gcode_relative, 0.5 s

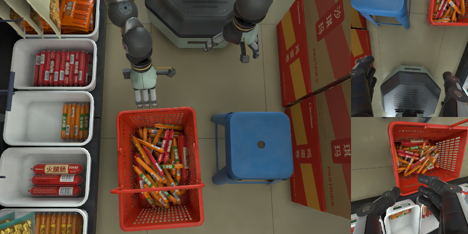R 610 -221 429, 38 2 -93, 92 7 38, 33, tips 0 -26 145, 23 24 146, 0 24 146, -23 24 146. L 483 42 525, 0 0 -100, 0 -100 0, 126, tips 0 76 145, 23 -74 147, 0 -74 147, -23 -74 147. Camera 830 -130 1270, -18 0 -98, 0 100 0

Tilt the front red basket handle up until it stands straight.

T1 G91 G1 X0.2 Y-0.5 Z-43.5 A0.0 B0.0 C0.0 S33.2
T2 G91 G1 X-0.2 Y0.4 Z-43.4
